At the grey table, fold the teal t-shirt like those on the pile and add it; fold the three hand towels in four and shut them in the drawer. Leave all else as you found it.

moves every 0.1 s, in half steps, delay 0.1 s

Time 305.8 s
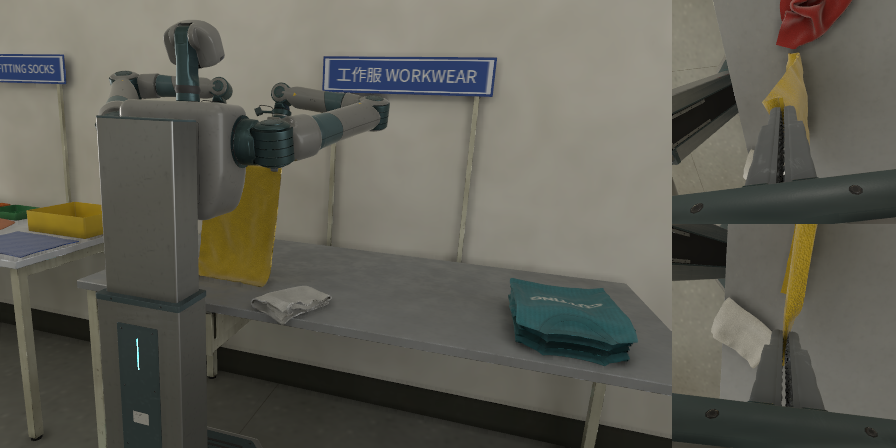C513 R449548655494598479528522593005e528494631 L390544672494598479528522593003e310480682

R520542565508498498500e497522509 L520542565508500498500
R519548563508500498500e493528512 L519546563508500500500
R519550561508500498500 L519550561508500498500
R520554559508500498500 L520554559508500498500
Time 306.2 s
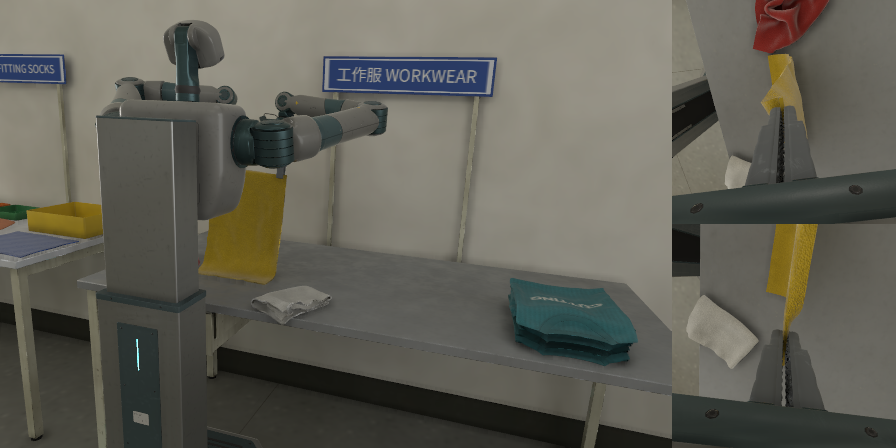C513 R453556666495598483528518594005e527498633 L394552684495598482528518594003e313485685

R519556557508500498500 L519556557508500498500e519530515
R519556555510500497500 L517556556510500497500
R516556554510500497500 L516556554510500497500
R516554552510500497500 L516554552510500497500
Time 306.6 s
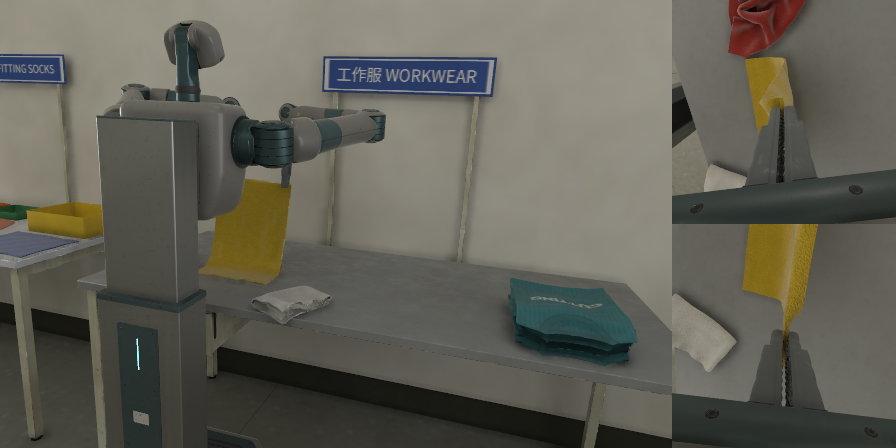C513 R456566676496599487528514595005e527504635 L397562694496599487528514595003e316490687

R516554552508500498500 L516554552
R516552552508500498500 L516552552508500498500
R515550550508500498500 L515550550508500498500
R516548547508500498500 L516548545508500498500e522526510
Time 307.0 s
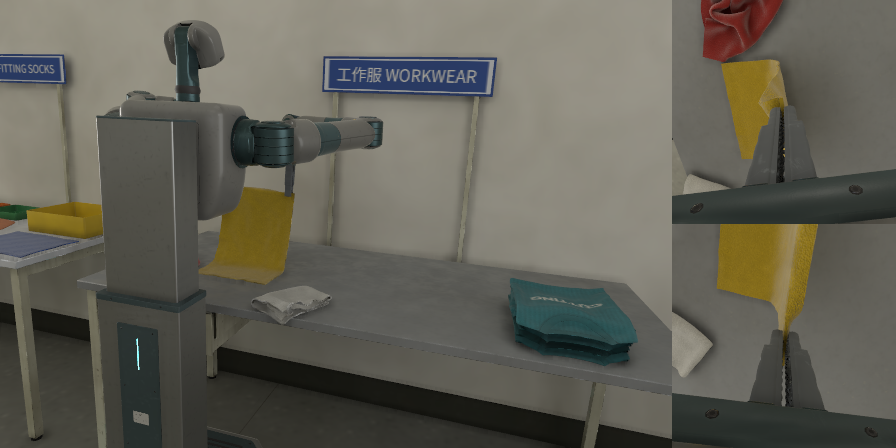C513 R458575686497599490529510595005e525509637 L400571703497599490528511595003e319496689

R515546543508500498500 L515546543508500498500
R515546542508500498500 L513544542508498498500
R512544540508500498500 L512544540508500498500
R512542540 L512542538
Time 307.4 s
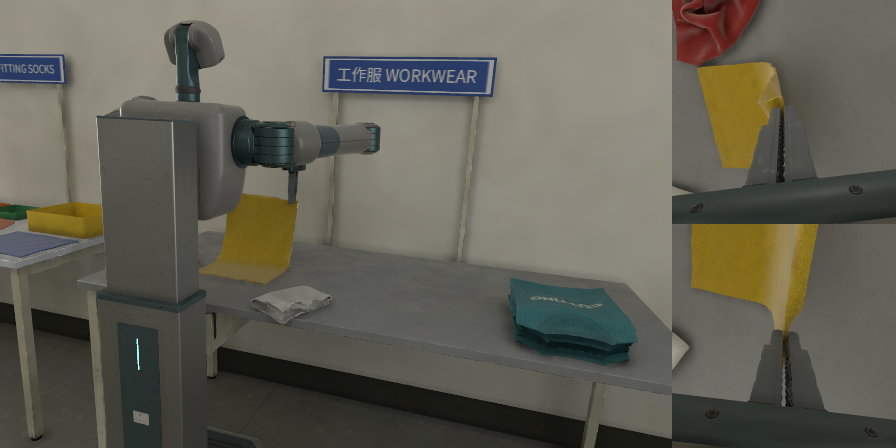C513 R461582692498600493529507595005e524513638 L402579710498600493528507596003e322499690

R511542536506500498500 L512542538506500498500
R512538534506500498500 L510538534506500498500
R511536530506500498500 L510536533506500498500
R511532528506498498500 L509532529506500498500
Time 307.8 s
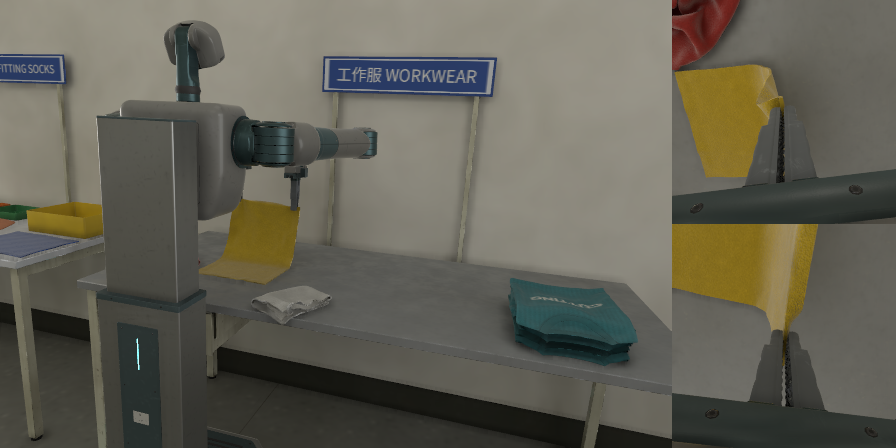C513 R463590700499600496529504596005e521518640 L404587717499600496528504596003e325505692

R509530524506500498500 L509530524506500498500
R507528523506500498500 L507528523
R506526521 L506526519504500501500e518512503
R505522517504500499500 L505522517504500499500
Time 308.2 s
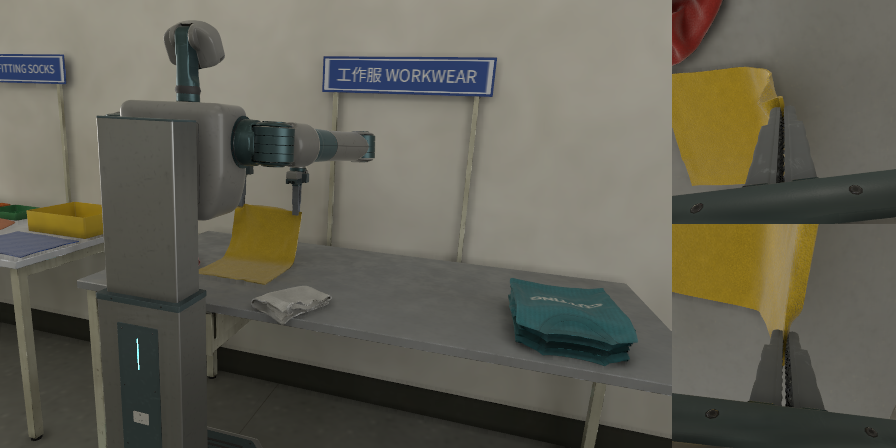C513 R464596704500600498529502596005e520521641 L405592722499600498528502596003e328508693

R507518515 L505516515504500499500
L503510510
hold
hold
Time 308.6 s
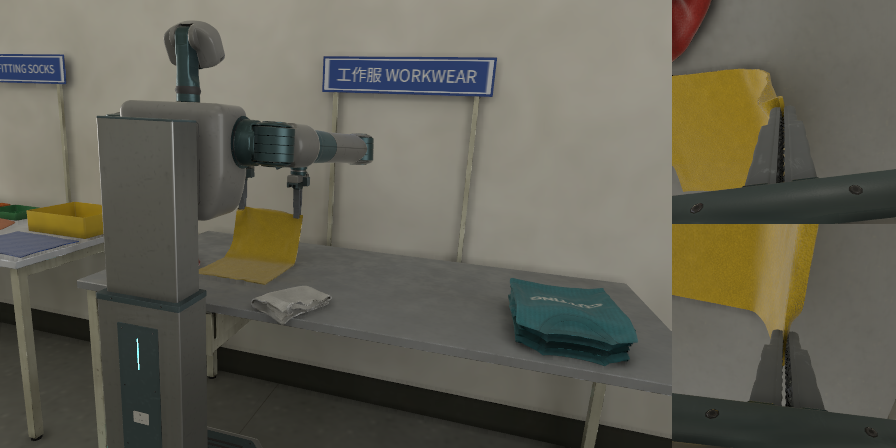C513 R465598707500600499529501596005e519522641 L406595724500600499528501596003e329509693

hold
hold
hold
hold
L499496496
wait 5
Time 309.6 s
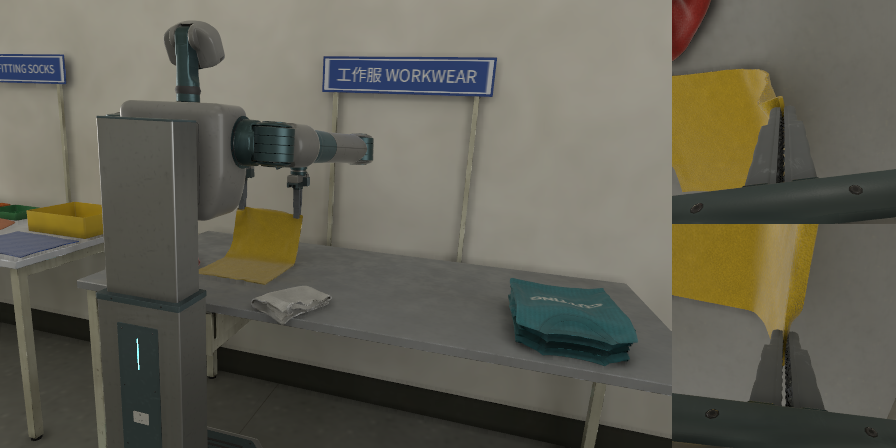C513 R465598706500600499529501596005e519522641 L406595724500600499528501596003e329509693

hold
R495498491502500499500 L493498492502500499500
R491496484 L489498485
R486494475504500499500 L483496478504502499500
R484492467504502499500 L481496470504502499500
R480494462504502499500e510492493 L478494467504502499500
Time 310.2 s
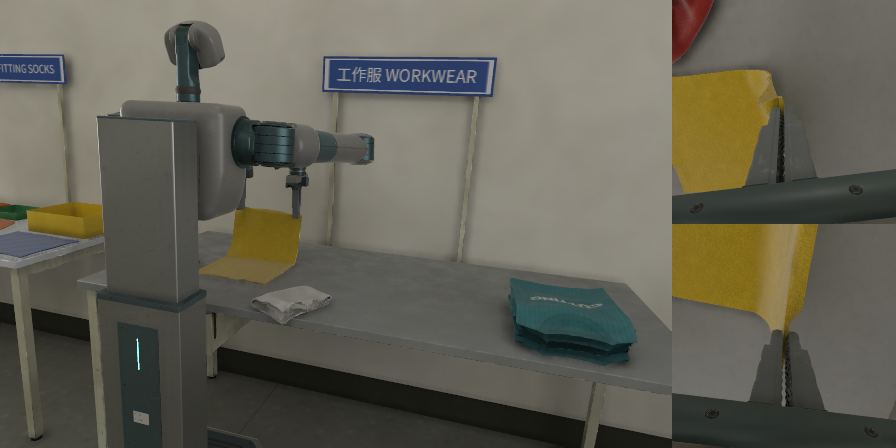C513 R463598704500600501529499596005e520522640 L404595722500600500529500596003e325509692

R477494459504502499500 L476496461504502501500
R476496455504502499500 L473496458506502500500
R475496451506502498500 L472498454506502498500
R476496447506502498500 L470498450506502498500
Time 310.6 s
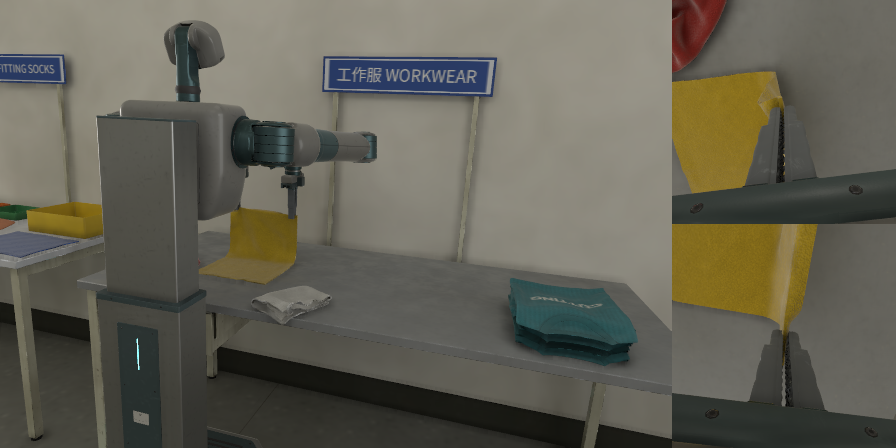C513 R460597698501600503530497595005e522521639 L401594716501600503530497595003e320508691

R475496445506504498500 L472498448506502498500e464494490
R476500442506502498500 L473500444506502498500e470492490
R478504440505502496500 L476502440506502498500
R479512437505500496500 L475510437506502498500
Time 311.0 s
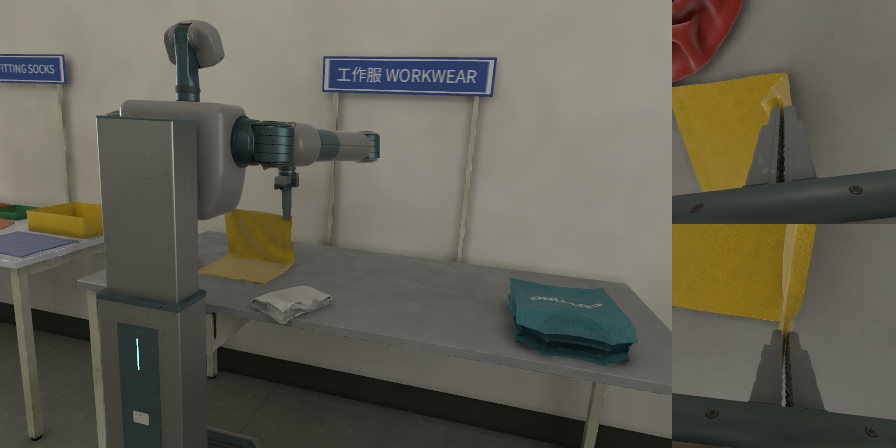C513 R455597688502600507531493595005e525520637 L396594707502600507531493595003e312506689

R478516435505500496500 L476518434506500498500
R480524433506500498500 L475526432506500498500
R480530435508500498500 L477532430506500498500
R482536434508500498500 L477538430506500498500
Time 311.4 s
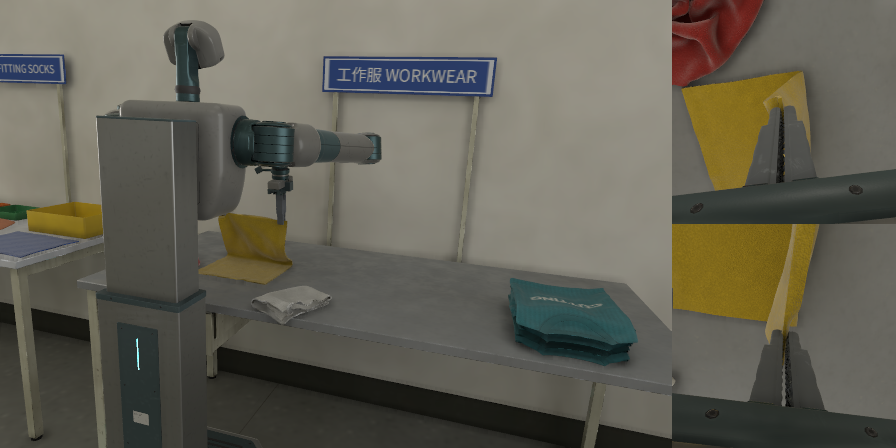C513 R451600678503599511531489594005e526523636 L392598696504599511531489594003e307509687

R482538434508500498500 L477544430508500500500
R483540436505500496500 L478546434508500500500
R482540441505500496500e495524504 L478546435508500498500e496532499
R483542444505500496500e487530506 L479546437506500498500
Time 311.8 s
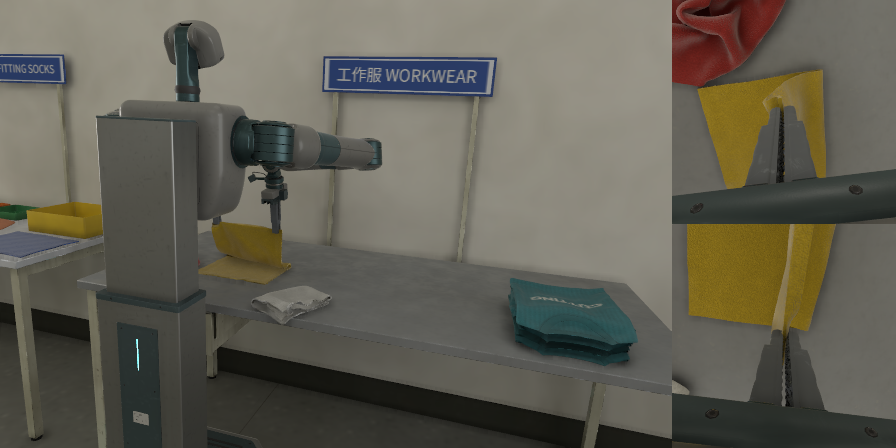C513 R448607667505599515531484594005e525528636 L388605685505599515531484594003e304514687

R484544446508500498500 L480548439506500498500
R484546448508500498500 L481550443506500498500
R486546452508500498500 L481552445506500498500
R489548455507500496500 L482552449508500498500
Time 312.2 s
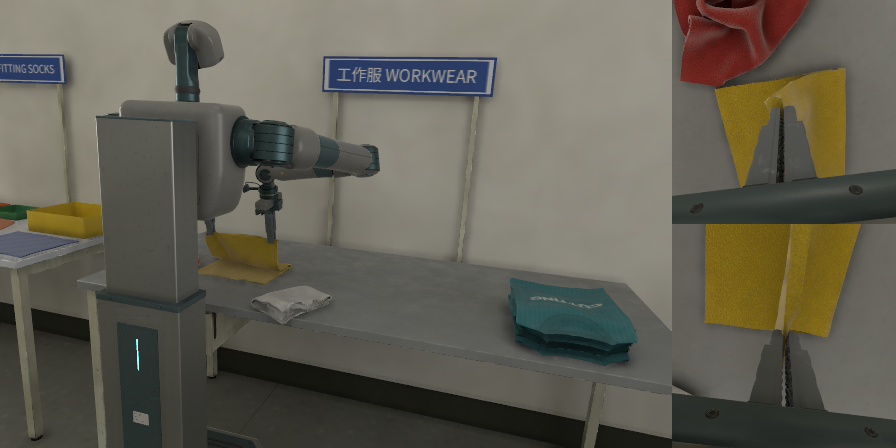C513 R445614659506598519531480593005e523535636 L385613675507598518531481593003e304521686

R489550457 L483554451508500500500
R490550461505500496500 L484554455506500500500
R489550464506500498500 L486554460506500500500
R492548465508500498500 L487552464506500498500
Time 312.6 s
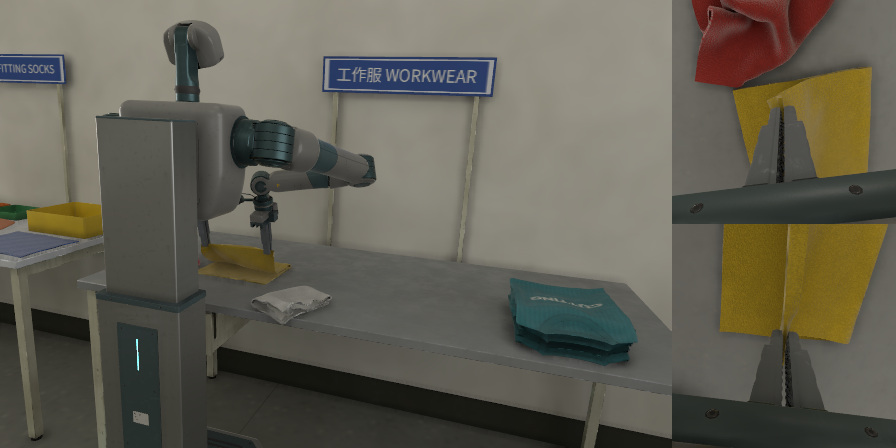C513 R442623652507597522531477592005e520543636 L382622667507597522530477592003e304531686

R493546469 L488548468506500498500
R494544473507500496500 L489546472508500498500
R495542476e482538497 L491544476
R496540480505500496500e482534497 L494540479506500500500
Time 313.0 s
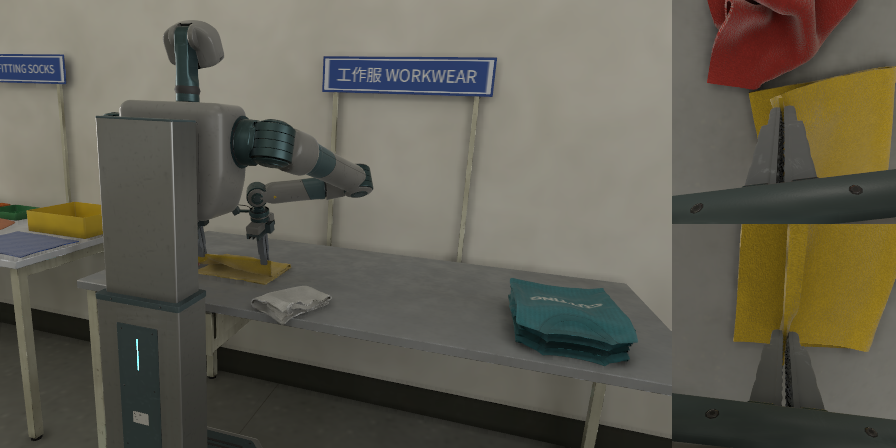C513 R441631647508596525530473591004e518551635 L380631662509596525530473592003e304541684

R497536482506500498500e486528496 L495536483506500500500
R498532486506500498500 L496532487506500500500
R498526488 L495526489
R500518492 L496516493
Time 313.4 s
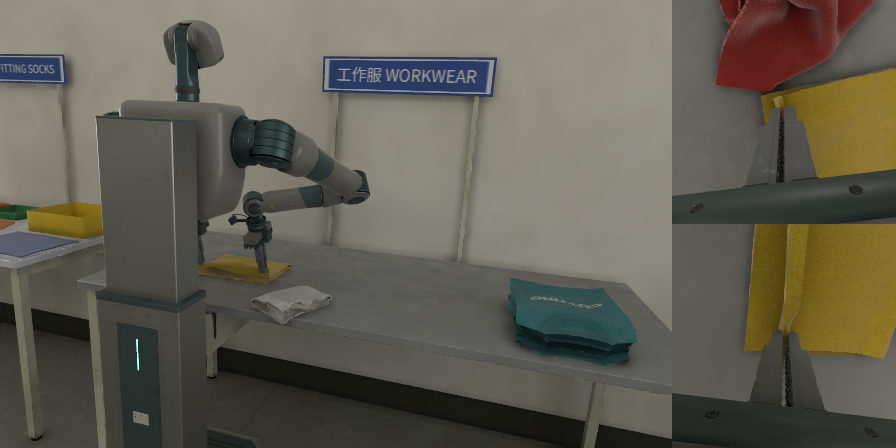C513 R440637645509595528530470591004e516556635 L380637659510596528530470591003e305547682

L496508495502500499500
hold
hold
hold
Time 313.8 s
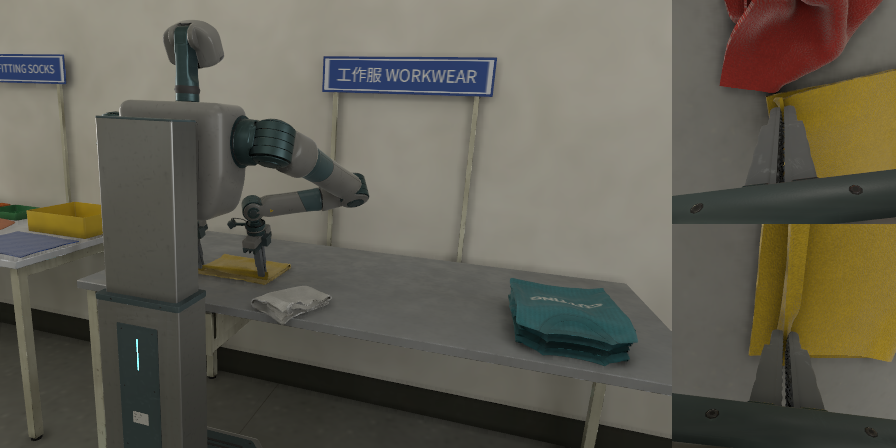C513 R440639644509595529530470591004e516557634 L379638659510595529530470591003e305548682

R501498496498502499514 L497498497499500502515
R499496490494502500540 L495498491493500504540
R497494482485502505500 L493496483483500507533e507472510
R495490476475500508509 L493490477476500509508
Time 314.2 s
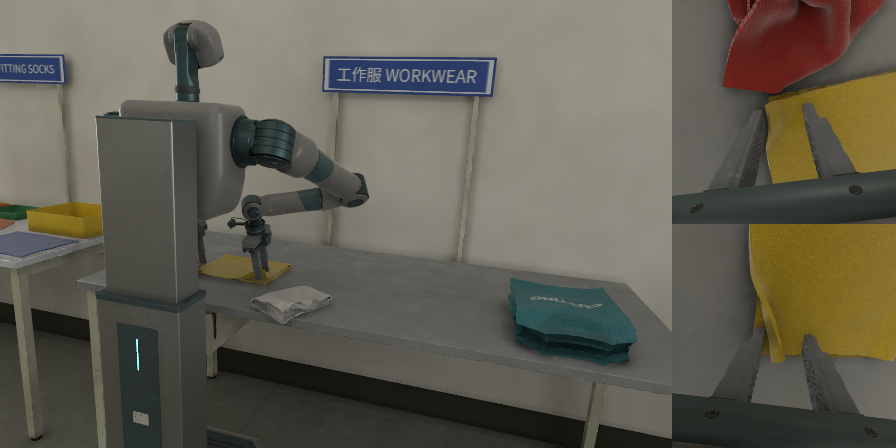C513 R439638643509596525531474591044e516556635 L379638658508596525530474592045e305546682

R495478476470500511500 L494476475470500511500
R494460481468500512500 L496458480468500512500
R499432498470500511500 L502430499470500511500
R505412517476500509500 L507412517473500508500
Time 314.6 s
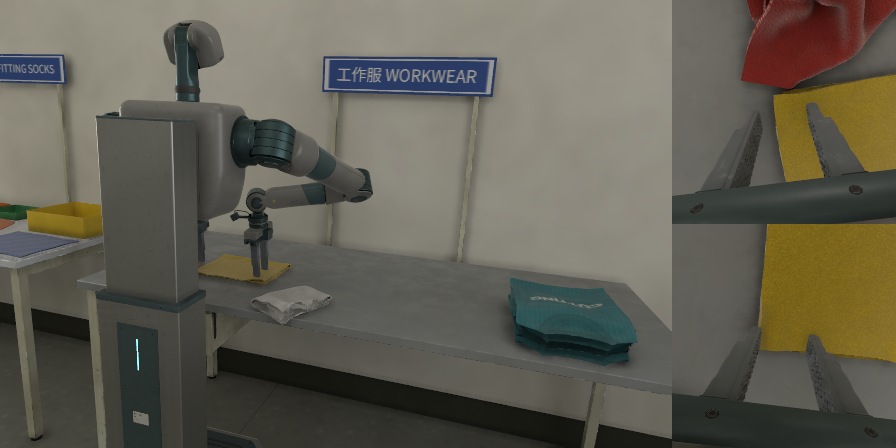C513 R439633640503600507532492594050e520550634 L378632655502600508531492595050e305536685

R506426519483500507500 L510426518483500505500
R503458510490500503497 L507458508490500503497
R500486500496500501497 L502486501496500501497
R500496500500500500497 L499496498500500500500
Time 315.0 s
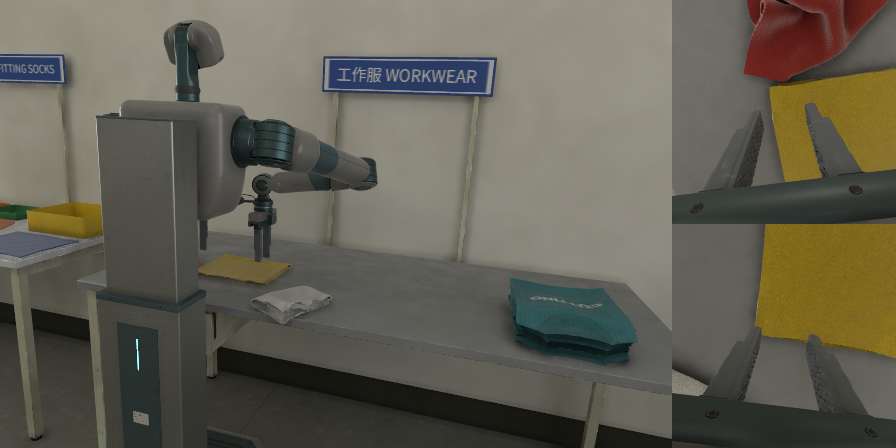C513 R439623642500600500532500595047e523542635 L379623657500600500532500595047e305527686

L499498498
hold
hold
hold
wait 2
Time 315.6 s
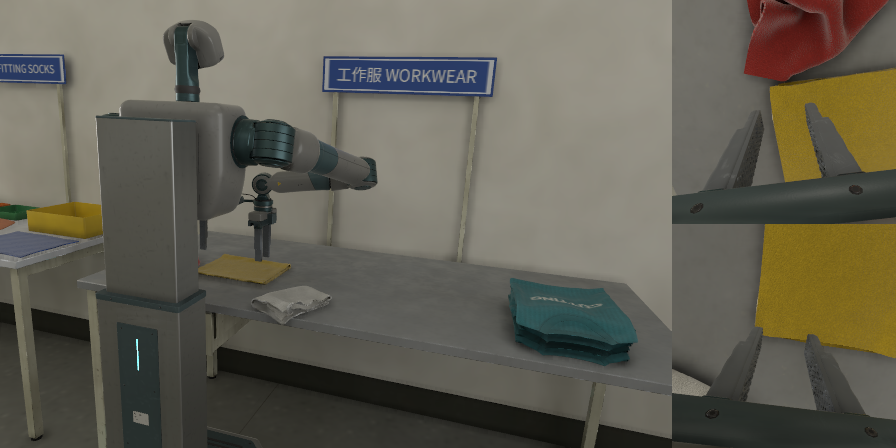C513 R439623643500600500532500595047e523542635 L379623658500600500531500595047e305527686

R501500498 L500500500
hold
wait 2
R501500498500504500500 L506498505500504500500
R503498495500510500500 L510498514500510500500
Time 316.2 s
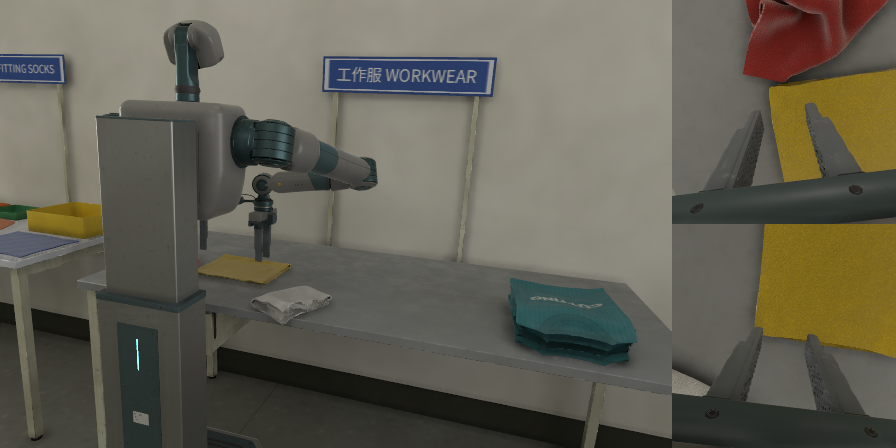C513 R440624643500600500532500595047e523542635 L379623658500600500532500595047e305527686

R505498494500516500500e503498497 L518496524500514500500
R506498492500518500500 L521496529500518500500
R506500492500522500500 L525496534500520500500
R505500490500526500500 L528496537500522500500
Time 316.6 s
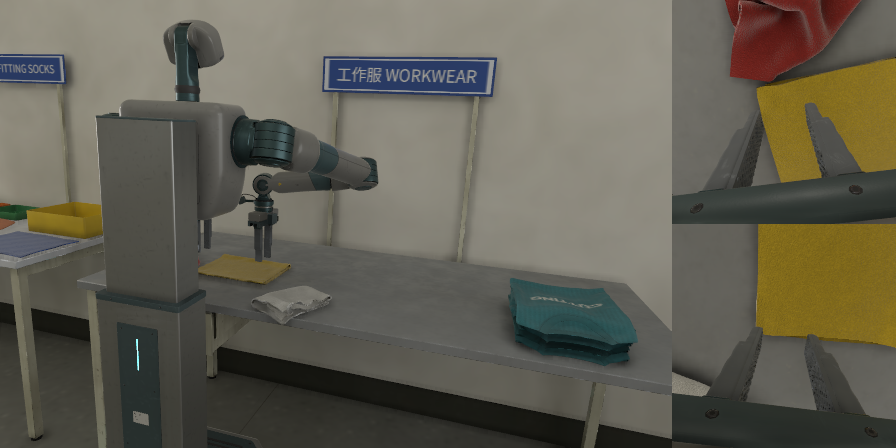C513 R440624642500600500542500591047e524543634 L382623663500600499541501591047e307525687

R507498489500530500500 L533494540502526499500e535476512
R507498489500532500500 L538494543502528499500e538476514
R510498491500534500500 L543496546502532499500e544480514
R510500491500536500500 L547496544500532500500e546486513
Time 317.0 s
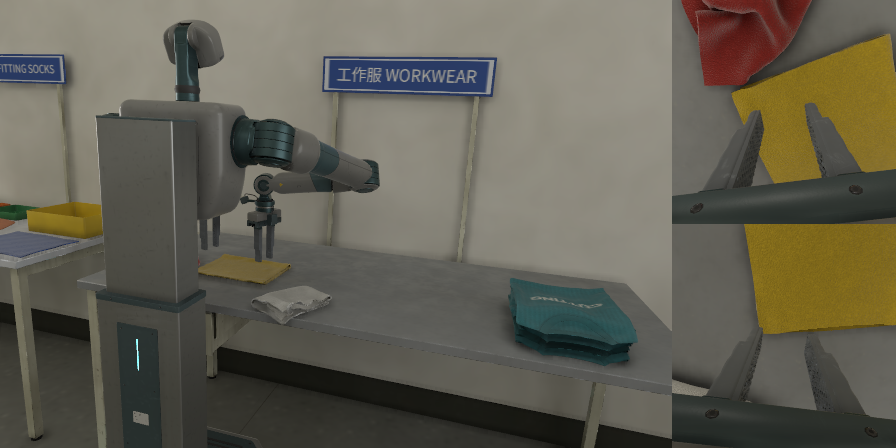C513 R442624640500600500558500581047e525545632 L388623670500600500555500583047e313521690

R508498491500538500500 L551496545500534500500e546488513
R505498490500540500500 L554496542500536500500
R505498490502542499500 L556496540502538499500
R505500490500544500500 L558498535502538499500
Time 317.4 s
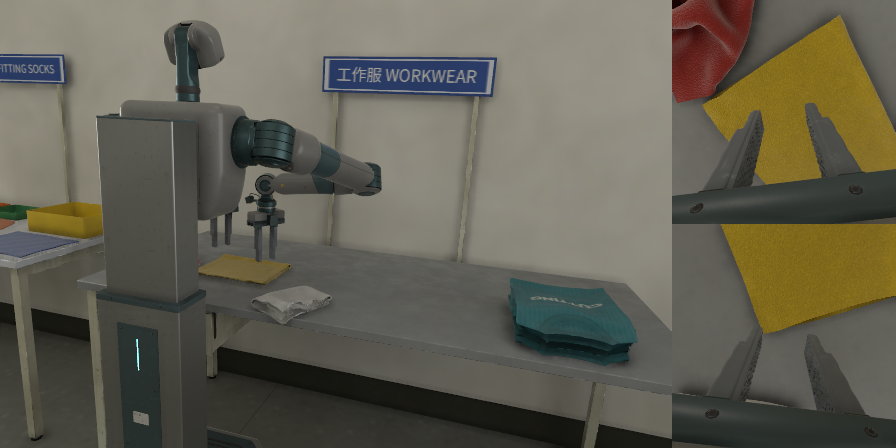C513 R443623639500600500576500565047e526547630 L397622678499600500572501570047e322519692

R507500494500544500500 L560498532502540499500
R505498496500544500500 L561498528500540500500
R501500496500544500500 L561498523500540500500
R499500496501542502500 L562500517501540502500
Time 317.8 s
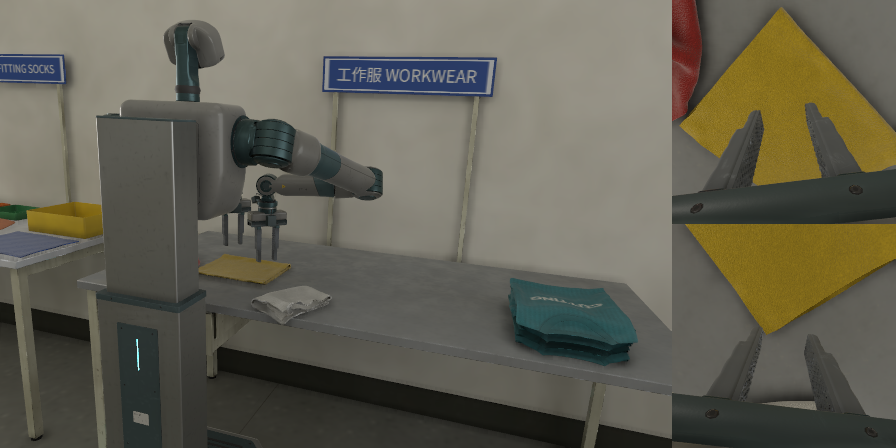C513 R444624639500600500589501546047e527549628 L406622683499600500585501553047e329519693

R498504499499540504500e510516484 L565504514501542504500
R498510499500538506500 L566510509500542506500
R498514499500536508500 L571514506500542506500
R498518499500536508500 L572518503500540506500
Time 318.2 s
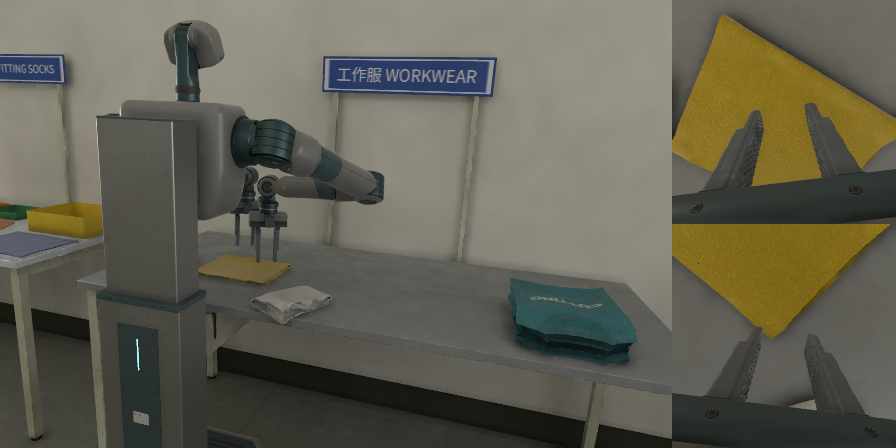C513 R443625639497600500597503524047e528553626 L417624686496600500595504531047e342519694

R498520499500536506500 L575522500500540506500e596518492
R498524499500534506500 L577524498500538506500e601516488
R496526499500532506500e510524476 L576526496502536506500e598522485
R496526501502532506500e510524476 L575528492502536506500e592528480
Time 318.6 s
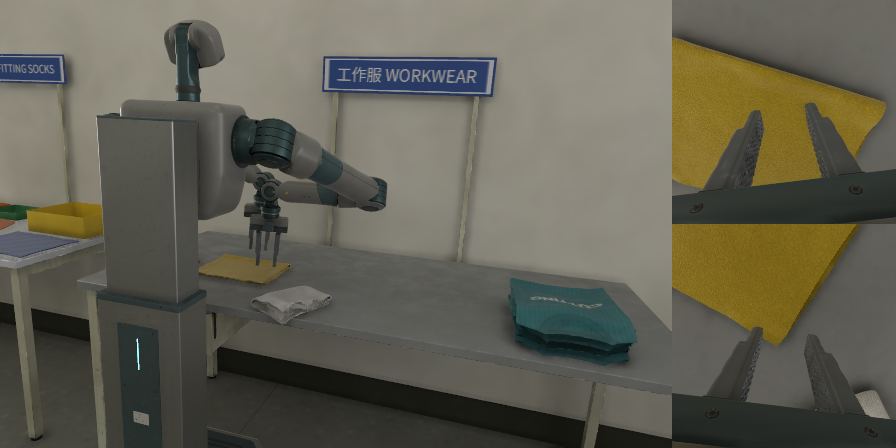C513 R443629639492600501600508501047e531559621 L432628686491600501599509505047e362523692

R496524501502530506500e508520477 L574526488501534504500e587530478
R496526501502528506500 L571528487501532504500
R496526501500526506500 L565526487501530504500
R497524503499524504500 L561526486501528504500
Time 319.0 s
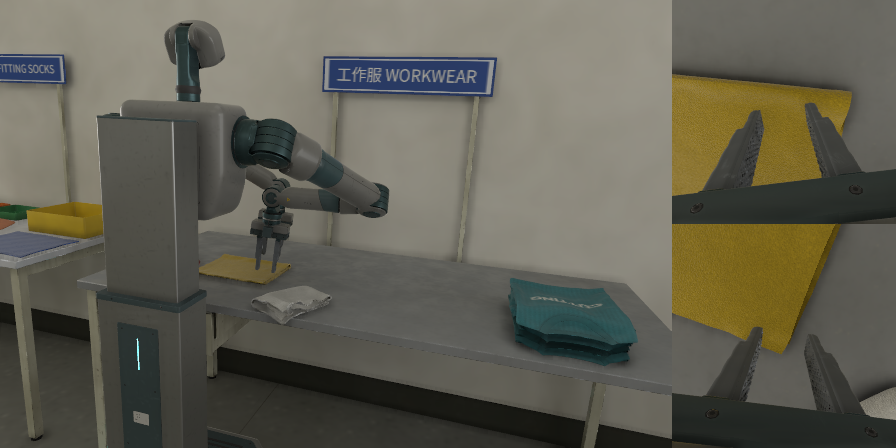C513 R443634639489599503598511484047e532563617 L445633684488599503598512486047e376528688

R496522501499522504500 L554524486501524504500
R496518501501520504500 L550520485501522502500
R496516501501516504500 L542518485501518502500
R496512501501514502500 L534512488501514502500
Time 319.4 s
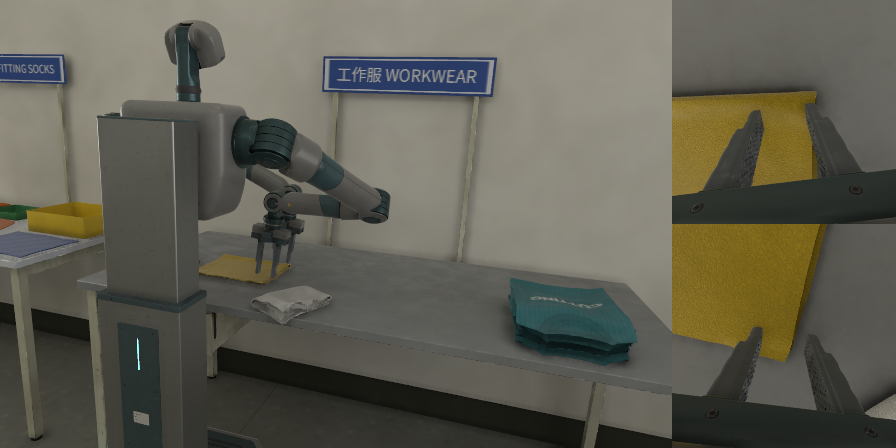C513 R443638640487599504595514472047e532566613 L454637682487599504595514472047e387532684

L520508492
R498502499 L509502495500504500500
L499500498
hold
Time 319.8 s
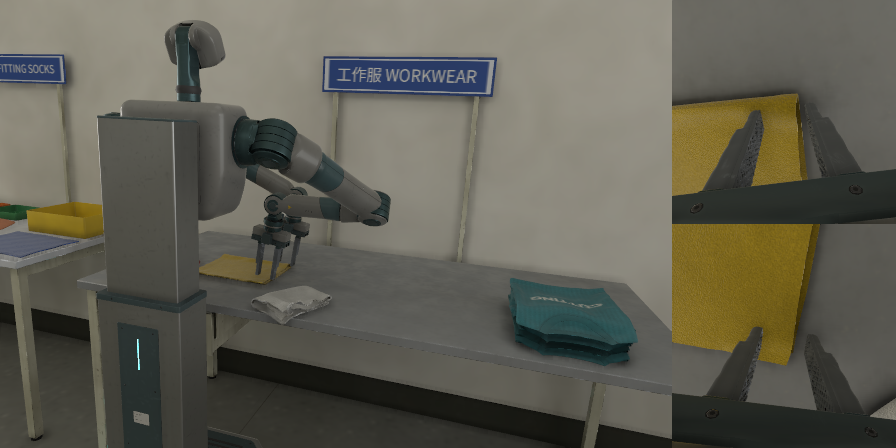C513 R443639640487599504594514468047e532567613 L457639681486599505594515469047e390534682

hold
hold
R498498499
R496498499 L496498499
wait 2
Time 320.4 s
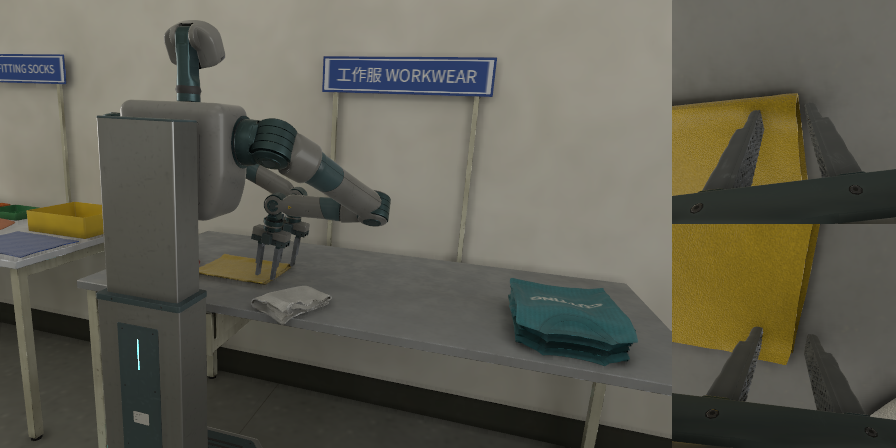C513 R442639640487599504594514468047e532567613 L456639681486599505594515469047e389534683

hold
R498498499
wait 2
R498502499 L499500498
R498506499 L499506498
R499512498 L501512498
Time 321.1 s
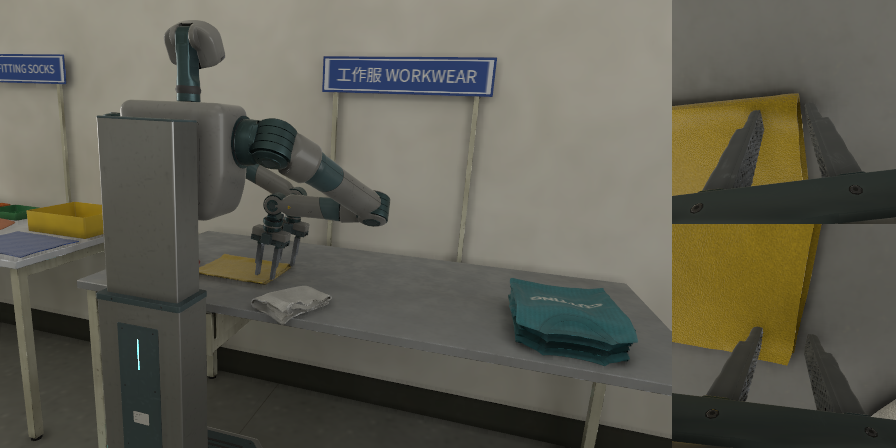C513 R442639640487599504594514468047e532568613 L456639681486599505594515469047e390534682

R499516498 L501516498
R499518498 L501516498
R498518499 L499516498e507510494
R498516499 L498514499
